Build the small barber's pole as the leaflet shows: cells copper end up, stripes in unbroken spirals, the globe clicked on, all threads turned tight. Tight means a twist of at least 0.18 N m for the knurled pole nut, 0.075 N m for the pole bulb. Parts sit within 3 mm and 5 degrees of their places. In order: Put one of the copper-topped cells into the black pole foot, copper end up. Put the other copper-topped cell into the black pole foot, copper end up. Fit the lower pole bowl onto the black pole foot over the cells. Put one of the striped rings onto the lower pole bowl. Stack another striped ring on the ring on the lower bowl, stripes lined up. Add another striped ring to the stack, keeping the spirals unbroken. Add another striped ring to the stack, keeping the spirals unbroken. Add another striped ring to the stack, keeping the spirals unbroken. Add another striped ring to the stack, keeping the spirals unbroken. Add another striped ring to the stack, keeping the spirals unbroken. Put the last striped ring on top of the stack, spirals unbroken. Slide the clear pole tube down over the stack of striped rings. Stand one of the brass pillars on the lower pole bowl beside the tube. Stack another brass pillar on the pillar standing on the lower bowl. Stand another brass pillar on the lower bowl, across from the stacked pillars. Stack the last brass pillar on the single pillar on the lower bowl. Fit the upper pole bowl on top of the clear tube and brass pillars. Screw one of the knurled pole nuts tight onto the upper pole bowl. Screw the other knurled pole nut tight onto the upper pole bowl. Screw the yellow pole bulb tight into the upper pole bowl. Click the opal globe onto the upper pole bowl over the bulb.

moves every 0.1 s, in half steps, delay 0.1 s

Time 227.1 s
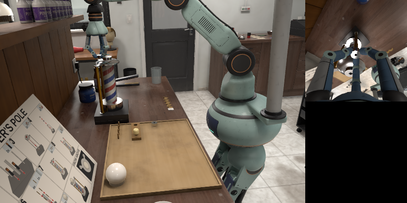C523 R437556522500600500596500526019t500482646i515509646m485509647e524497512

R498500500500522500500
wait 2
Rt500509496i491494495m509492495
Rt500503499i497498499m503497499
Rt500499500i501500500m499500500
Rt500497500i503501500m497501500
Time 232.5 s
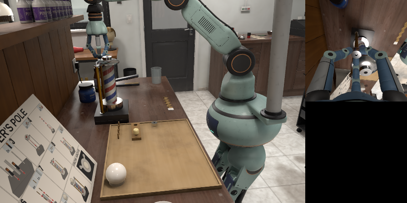C523 R437556522499600500596501472020t500482647i516509647m484509647e524497512

R500500500500508500500
R500500500500548500500
R500500500498588500500
R500500500498606500500
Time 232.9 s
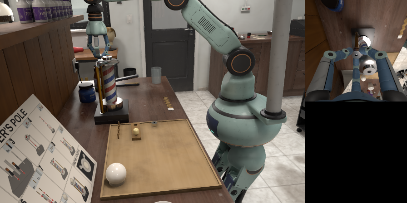C523 R437556522499600500586501449019t500482646i516508647m485509646e524497512

R500500500500610500500
R502500498500610500500
R502500498498610500500
R500500500498612498500
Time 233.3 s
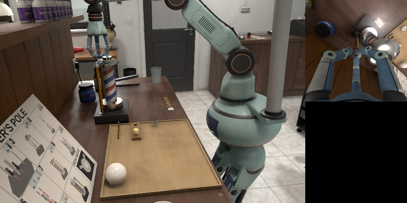C523 R437556522499600501520501402019t500482646i516508646m485509646e524497512

R500500500498612498500
R500500498500612500500
R500500498500612500500t500511495i486495493m512491493
R500500498498612500500
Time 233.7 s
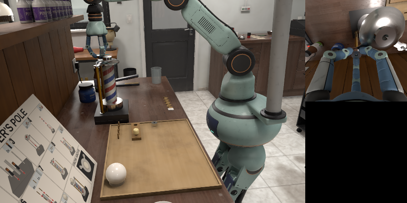C523 R437556522500600501439501421019t500482646i516508646m485509646e524497512

R500500498498610500500
R500500498500612500500
R498500498500612500500
R498500500498612500500
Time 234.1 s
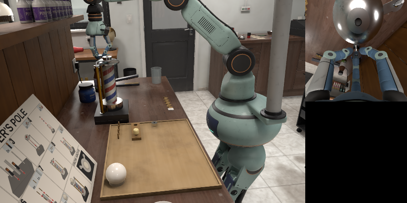C523 R437556521500600501400500493019t500482646i515509646m484508647e524497512

R500500500498610500500
R500500500498612500500
R498500500500612500500
R498500500500610500500
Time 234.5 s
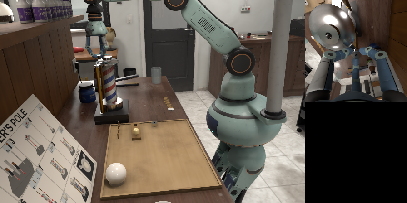C523 R437556521500600500428501570019t500482646i515509646m484508646e524497512

R500500500500612500500
R500500500498610500500
R500500500498612500500
R500500500500612500500
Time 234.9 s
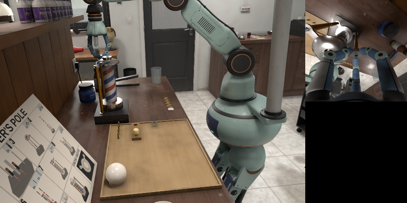C523 R437556521500600499505501600019t500482646i515509646m484508646e524497512

R500500500500612500500
R500500500500610500500
R500500500500610500500
R500500500500612500500
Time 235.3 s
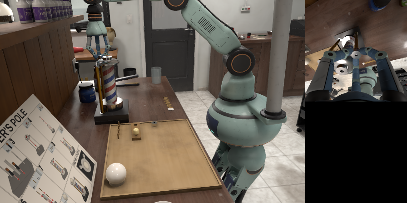C523 R437557521500600500578500563019t500482646i515509646m484508646e524497512

R500500500498604500500
R500500500500564500500
R500500500500522500500
hold
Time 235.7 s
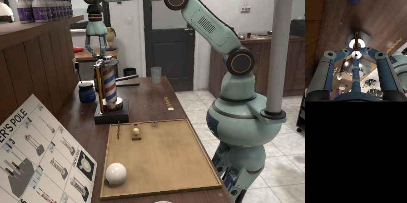C523 R437557522500600500600500507019t500482646i515509646m484508646e524497512

Ri487492493m513492493
Rt500508497i490494495m510494495
Rt500503499i496498498m504498498
Rt500499500i501501500m499500500
Rt500497500i503502500m497501500
R500500500t500495500i504503500m496502500
Rt500493500i506503500m494504500
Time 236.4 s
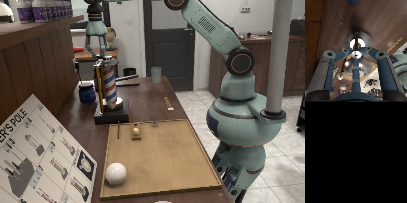C523 R437556521499600500600501507023t500480647i517510647m483509647e524497512

Rt500496500i504502500m496503500
hold
R500500500500492500500
R500498500500452500500
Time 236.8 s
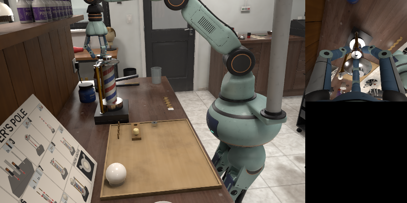C523 R437556522499600500600501507035t500475647i522513647m478513647e524497512

R500496500502412500500
R500498500502394500500
R500500500502390500500
R500500500500390500500
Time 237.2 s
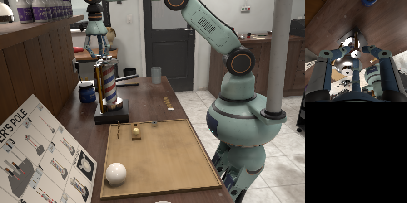C523 R437556521500600500581500559035t500475647i522513647m478513647e524497512

R500500500500390500500
R500502500500388500500
R500500500500390500500
R500500500502390500500
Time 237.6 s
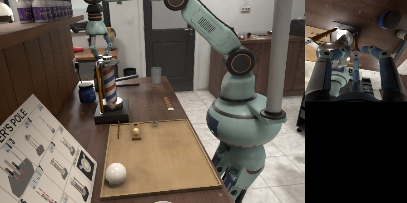C523 R437556521500600500509500600035t500475647i522513647m478513647e524497512

R500500500502390502500
R500500500500390500500
R502500500500390500500
R500502500500390500500
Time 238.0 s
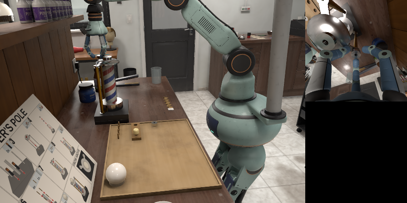C523 R437556521500600500431500573035t500475647i522513647m478513647e524497512

R500500500502388500500
R500500500502388500500
R500500500500388500500
R500500500500390500500
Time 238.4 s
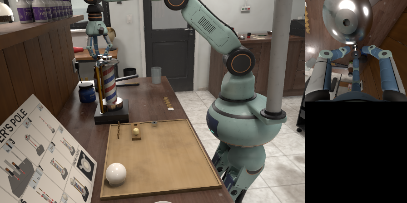C523 R437556521500600500400500497035t500475647i522513647m478513647e524497512

R500500500502390500500
R500500500502390500500
R500500500500388500500
R500500500500388500500
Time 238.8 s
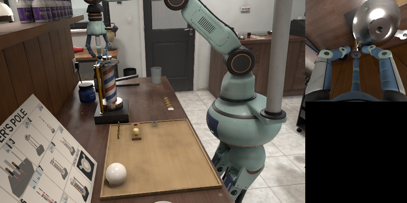C523 R437556521500600500435500424035t500475647i522513647m478513647e524497512

R500500500502390500500
R500500500502388500500
R500500500500390500500
R500500500500388502500
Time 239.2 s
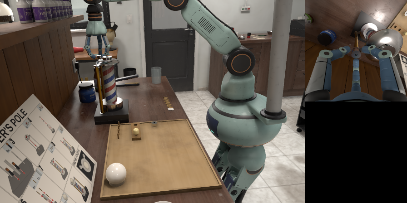C523 R437556521500600500514500401035t500475647i522513647m478513647e524497512

R500500500500390502500
R500502500502390500500
R500504500502398500500
R500502500500436500500
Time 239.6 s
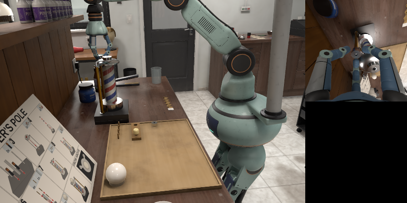C523 R437556522500600500584500445035t500475647i522513647m478513647e524497512

R500500500
hold
R500500500500500500500
hold
Rt500505500i496498500m505498500
hold
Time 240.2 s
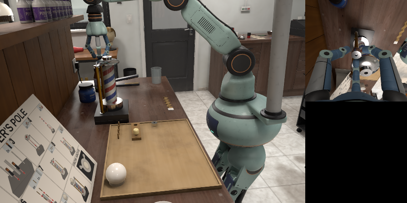C523 R437557521500600500596500471035t500475647i522513647m478513647e524497512

Rt500505500i496498500m505497500
Rt500505500i496497500m505497500
Rt500505500i496497500m504497500
Rt500501500i495497500m502499500
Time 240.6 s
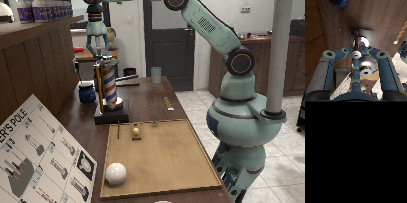C523 R437557521500600500596500471023t500481647i518510647m483510647e524497512

Rt500503498i496498498m504497498
Rt500508496i491495495m510494495
R500500500500508500500t500509496i490495494m511494494
R500500500500546500500i491495495
R500500500500588500500
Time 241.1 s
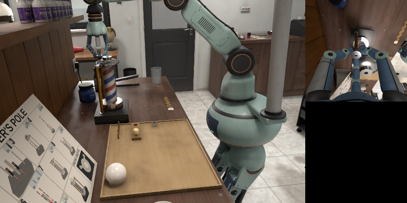C523 R437557521500600500595500469020t500482646i516509646m485509647e524497512

R500500500500606500500i490494495m510493495
R500498500498612500500t500510496i488494494m511491494
R500498500498612500500t500511495i487493493m512491493
R500500500500612500500i486493493m512490493
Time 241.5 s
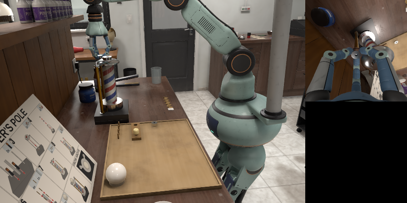C523 R437557521500600500549500413020t500482646i516509646m485510646e524497512

R500500500500610500500
R500500500498610500500
R500500500498610500500
R500498500498612500500
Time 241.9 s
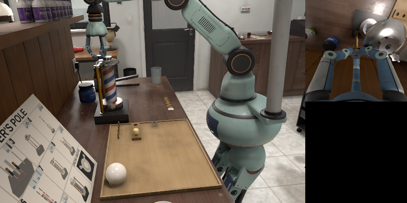C523 R437557522499600500467500405019t500483646i516509646m485509646e524497512

R500498500498612500500
R500500500498612500500
R500500500500610500500
R500500500500610500500
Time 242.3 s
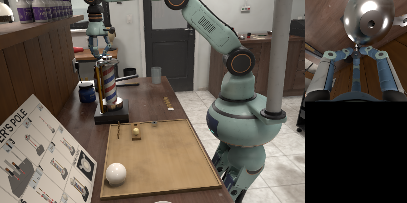C523 R437557522499600500407499463019t500483646i516509646m485509646e524497512

R500500500498610500500
R500498500498610500500
R500498500498612500500
R500500498500612500500m511490493
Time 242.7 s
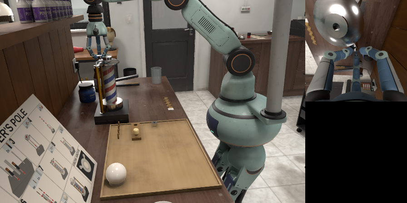C523 R437557522500600500410500543019t500482646i516509646m485509646e524497512

R500500500500612500500
R500500500498612502500
R500498500498612502500
R500498500500612500500
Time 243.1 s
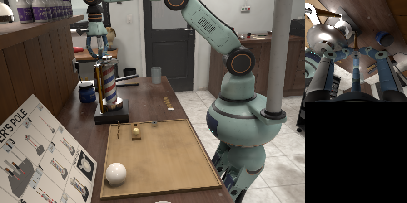C523 R437557522500600500473500596019t500483646i516509646m485509646e524497512

R500500498500610500500
R500500498498612500500
R500498500498612500500
R500500500500610500500
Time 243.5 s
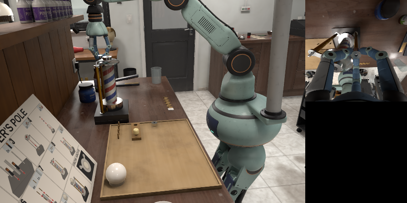C523 R437557521500600500555500584019t500483646i516509646m485509646e524497512

R500500500500610500500
R500498500500602500500
R500498500500564500500
hold
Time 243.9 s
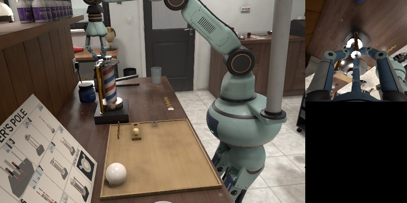C523 R437557521500600500598500518019t500483646i516509646m485509646e524497512

hold
R500500500500500500500
hold
Rt500508496i491494495m509492495
Rt500503499i497498499m503497499
Rt500499500i501501500m499501500
Rt500497500i502502500m497502500
Rt500495500i504503500m496502500
Rt500493500i505503500m494503500
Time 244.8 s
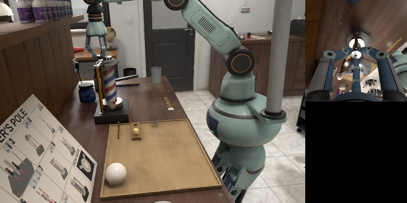C523 R437557521500600500600500508023t500480647i517510647m483510647e524497512

Rt500495500i504502500m496502500
Rt500498500
R500498500500492500500
R500498500500452500500
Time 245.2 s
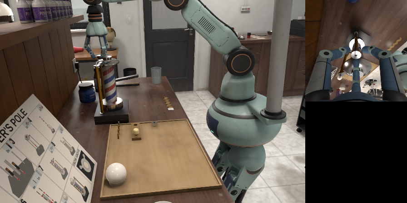C523 R437557521500600500600500508034t500474647i522513647m479513647e524497512

R500496500500412500500
R500496500500394500500
R500498500500388502500
R500500500502386502500
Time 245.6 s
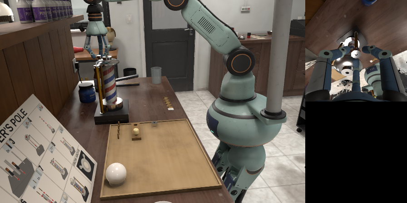C523 R437556521500600500580500559035t500474647i522513647m478513647e524497512

R500500500502386500500
R500500500502390500500
R498500500500390500500
R500500500500390500500
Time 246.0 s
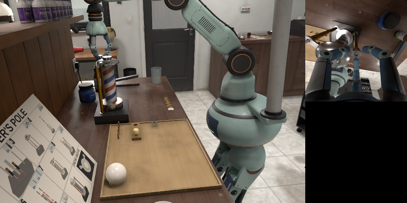C523 R437556521499600501507500600035t500474647i522513647m478513647e524497512

R500502500502386500500
R500500500502388500500
R500500500502388500500
R500500500502388500500
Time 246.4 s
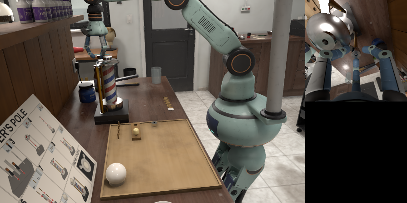C523 R437556521499600500430499572035t500474647i522513647m478513647e524497512

R500500500502388500500
R500500500500390498500
R500500500500388498500
R500500500502388500500
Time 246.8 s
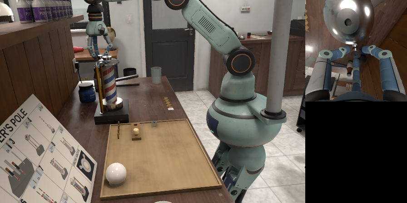C523 R437556521500600500400500494035t500474647i522513647m478513647e524497512

R500500500502390500500
R500500500502388500500
R500500500502388500500
R500500500502388500500
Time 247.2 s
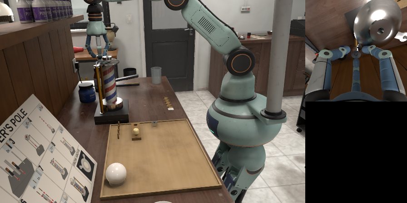C523 R437556521500600500439500421035t500474647i522513647m478513647e524497512

R500500500500388500500
R500500500500386500500
R500500500502390500500
R500502500502390500500
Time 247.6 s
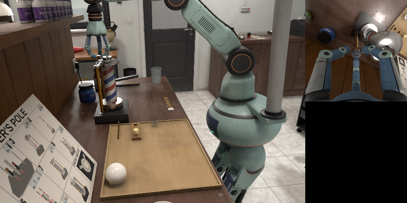C523 R437556521500600500520500402035t500474647i522513647m478513647e524497512

R500504500502396500500
R500502500500434500500
R500500500500476500500
R500500500
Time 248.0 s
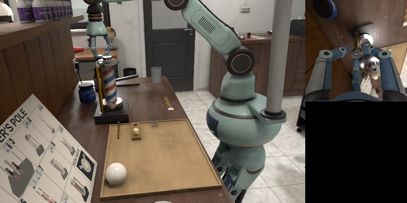C523 R437557521500600500578500437035t500474647i522513647m478513647e524497512

hold
Rt500505500i496497500m504497500
hold
Rt500505500i496498500m504497500
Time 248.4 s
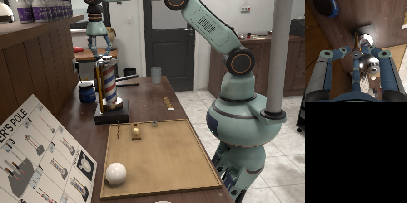C523 R437557521500600500579500439030t500477647i521512647m480512647e524497512

Rt500505500i496498500m505497500
Rt500505500i496498500m505498500
Rt500503500i496497500m505497500
Rt500504498i495497497m506497497
Rt500509496i489494494m511494494
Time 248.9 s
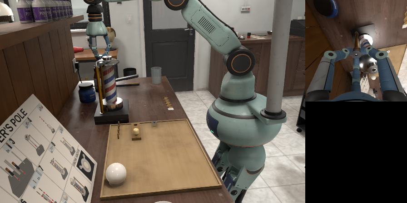C523 R437557521500600500579500439022t500482647i517510647m484509648e524497512

R500500500500508500500t500513493i485491491m515491490
R500500500500544500500t500512494
R500500500500584500500
R500498500498602500500m513490492
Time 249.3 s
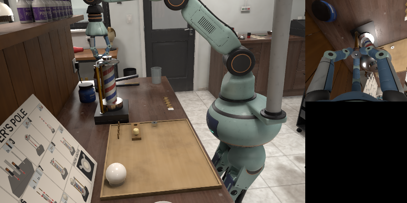C523 R437557521500600500562500422019t500483646i516509646m486509646e524497512

R500498500498606500500i485493492
R502498500500606500500
R502498500500606500500
R502498500498606500500
